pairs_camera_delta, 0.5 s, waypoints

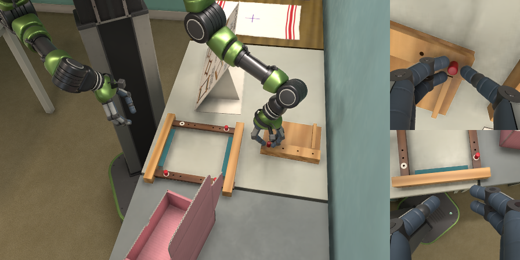R -215 -47 1136, 51 69 51, -26 69 -67, 40, tips 0 -29 145, 12 28 147, -12 28 146. L 252 41 1213, 16 64 75, -99 8 15, 15, tips 0 16 145, 12 -16 146, -12 -17 146. Base. Camera 1008, -6 -65 -76

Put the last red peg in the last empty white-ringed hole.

R: position x=-1 y=-1 z=+0 rotation rx=+0.8 ry=+0.0 rz=-0.5 grip=+1 thumb thumb_x=+0 thumb_y=+0 thumb_z=+0 middle middle_x=+0 middle_y=+0 middle_z=+0 | L: position x=+0 y=+3 z=+4 rotation rx=+0.1 ry=+0.6 rz=+0.4 grip=-15 thumb thumb_x=+0 thumb_y=-8 thumb_z=+1 index index_x=+0 index_y=+10 index_z=+1 middle middle_x=+0 middle_y=+9 middle_z=+1 | base forward=+0 left=+0 turn_left=+0.0
